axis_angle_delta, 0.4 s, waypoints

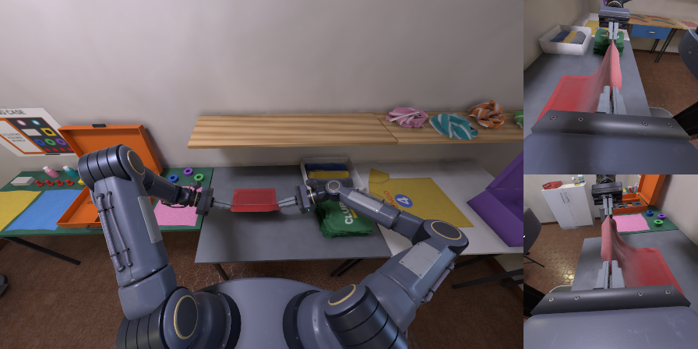R 463 -86 193, -3 91 -41, 100 3 0, 4. L 457 149 191, 2 -91 -41, -100 -2 0, 4. Base. Head 0 48. Camera 52 0 844, 67 0 -74, 0 -100 0

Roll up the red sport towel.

right position: 0.8 0.0 7.1; rotation: 1.00 0.01 0.00 9.7; gripper: 0.0
left position: 0.8 0.1 7.2; rotation: -1.00 0.00 0.01 9.5; gripper: 0.2
base: 0.0 0.0 0.0
head: 0.1 0.0
